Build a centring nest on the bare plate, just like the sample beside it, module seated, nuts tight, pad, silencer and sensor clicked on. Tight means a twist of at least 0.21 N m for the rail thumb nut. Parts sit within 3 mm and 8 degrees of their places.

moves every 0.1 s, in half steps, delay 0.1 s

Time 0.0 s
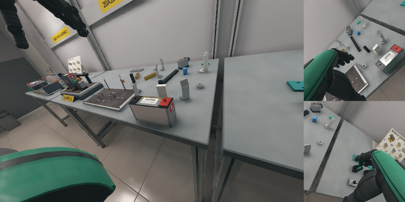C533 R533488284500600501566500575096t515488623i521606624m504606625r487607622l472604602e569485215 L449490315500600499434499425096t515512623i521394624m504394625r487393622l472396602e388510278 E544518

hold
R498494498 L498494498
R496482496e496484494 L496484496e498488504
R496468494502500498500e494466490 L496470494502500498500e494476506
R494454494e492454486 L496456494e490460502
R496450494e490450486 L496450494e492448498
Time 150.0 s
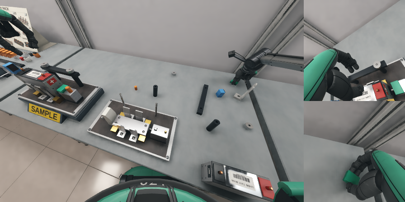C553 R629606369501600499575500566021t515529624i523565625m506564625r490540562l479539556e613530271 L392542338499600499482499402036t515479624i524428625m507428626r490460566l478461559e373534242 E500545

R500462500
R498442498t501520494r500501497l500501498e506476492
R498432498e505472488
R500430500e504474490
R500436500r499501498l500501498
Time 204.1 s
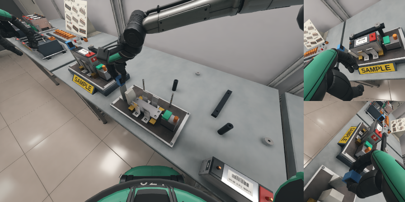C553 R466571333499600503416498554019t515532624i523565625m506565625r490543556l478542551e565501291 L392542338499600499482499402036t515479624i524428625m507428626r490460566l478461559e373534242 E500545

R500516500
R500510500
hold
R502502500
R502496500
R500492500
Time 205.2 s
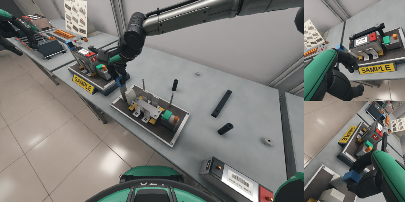C553 R466572333499600503416498554019t515531624i523565625m506565625r490543556l478542551e565502292 L392542338499600499482499402036t515479624i524428625m507428626r490460566l478461559e373534242 E500545

R500500500
R500506498e494494498
R500510498
R500506500
hold
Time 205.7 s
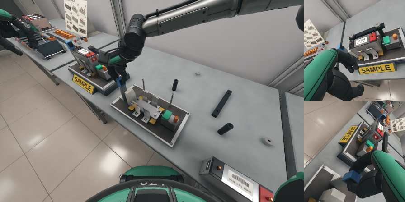C553 R466573332499600503416498554019t514531624i523565625m506565625r490543556l478542551e565501291 L392542338499600499482499402036t515479624i524428625m507428626r490460566l478461559e373534242 E500545

hold
Rt501510497i500495499m500494498
R502500500t499500500i500499500m500499500
R502498500t500499500i500501500m500501500
Rt500499500i500502500m500502500
R500498500t500499500i500503500m500503500
R500492500t500498500i500503500m500503500
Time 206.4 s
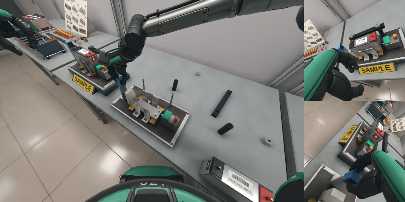C553 R466573333499600503416498554023t514529625i523567625m506567626r490543556l478542551e565501291 L392542338499600499482499402036t515479624i524428625m507428626r490460566l478461559e373534242 E500545

R502474498t500491500i500507500m500507500r500498503l500499501
R508456494i500505500m500505500r500497504l501497503
R533452482500496498500t501494500i500502500r500497504l501498505
R559458471500492498500r500499505l500499503e565488475
R582484462498488500500r500500504l500500502e585498468
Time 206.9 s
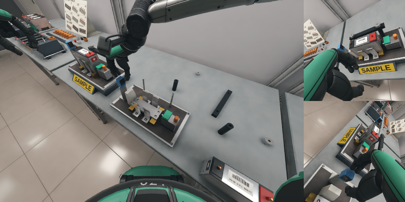C553 R471564330500600504415498552038t515521625i523573625m506573626r490540561l479539555e570499289 L392542338500600499482499402036t515479624i524428625m507428626r490460566l478461559e374534242 E500545

R596508457498486500500r500501503l500500502e596512463
R600522455498486500500r500500502e598524459
R600524453498486498500r500500502l500500502e596528451
R600526451496488498500e591536446
R598524453498488498500l500500502e589542438
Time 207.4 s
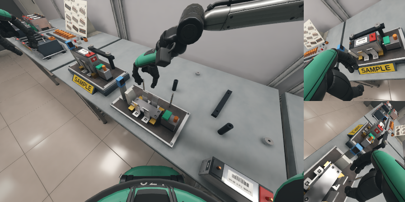C553 R495567321500600504410498543038t515520625i523573625m506573626r490540565l478539558e595502280 L392542338500600499482499402036t515479624i524428625m507428626r490460566l478461559e373534242 E500545

R600524453498486498500i500501500l501500501e583548430
R600524453498486498500e576552422
R600524455498486500500e570556413
R598524455496486500500
R598524453496486498500
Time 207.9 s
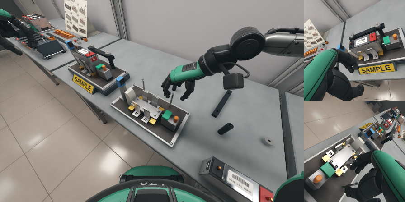C553 R525573310500600503405499531038t515520625i523574625m506573626r490540566l479539559e618515260 L392542338500600499482499402036t515479624i524428625m507428626r490460566l478461559e373534242 E500545

R598524453498486498500
R600524455498486498500
R600524455498486498500
R598524455498486498500
R598524455498486498500
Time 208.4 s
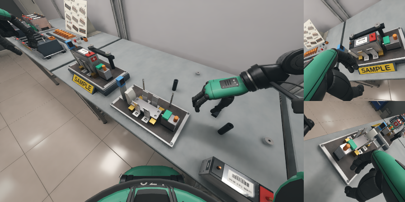C553 R553580299501600502402500519038t515520625i523574625m506573626r490540566l479539559e628532233 L392542338500600499482499402036t515479624i524428625m507428626r490460566l478461559e373534242 E500545

R592522460498488498500e490546422
R580520464498488498500e489540436
R563516473498490498500
R545512480498494498500
R526506491
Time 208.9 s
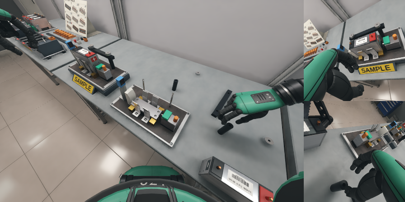C553 R574585290501600501400501509038t515520625i523574625m506573626r490540566l479539559e627543214 L392542338500600499482499402036t515479624i524428625m507428626r490460566l478461559e373534242 E500545

hold
hold
R500500498
R500502498
R500514500
R498526500500500498500
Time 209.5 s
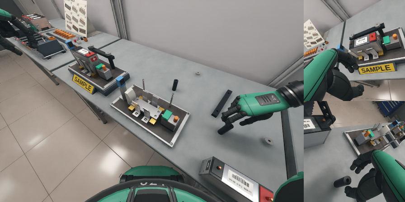C553 R577585289502600501400502508038t515520625i523574625m506573626r490540566l479539559e627544212 L392542338499600499482499402036t515479624i524428625m507428626r490460566l478461559e373534242 E500545

R500534500
R500538500
R500536500
R500526500
R500514500
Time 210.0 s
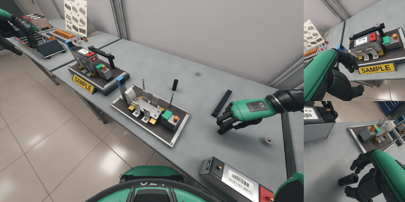C553 R576595289503600500400503508038t515520625i523574625m506573626r490540566l479539559e627543212 L392542338499600499482499402036t515479624i524428625m507428626r490460566l478461559e373534242 E500545

hold
hold
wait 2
Rt500504500i500497500m500496500
Rt500506500i500495500m500494500
Rt500506500m500494500
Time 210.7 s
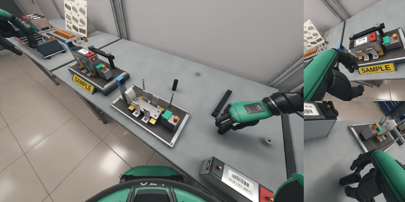C553 R576596289503600501400503508037t515521625i523573625m506573626r490540566l479539559e627543212 L392542338499600499482499402036t515479624i524428625m507428626r490460566l478461559e373534242 E500545

Rt500505500i500495500m501494500
Rt500505500i500495500m501494500
Rt500505500i500495500m500494500
Rt500505500i500495500m500494500
Rt500500499i500495500m500499499
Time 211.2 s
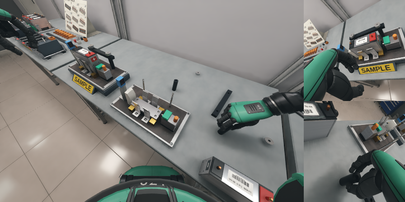C553 R576596289503600501400503508021t515529625i523566625m507564626r490540566l479539559e627543212 L392542338499600499482499402036t515479624i524428625m507428626r490460566l478461559e373534242 E500545

Ri500495500
Ri500495500
Rt500506499i500499499m500496499
Rt501513497i499497498m499493498r500500498l500500498
Rt501515497i499496498m499493498r500500497
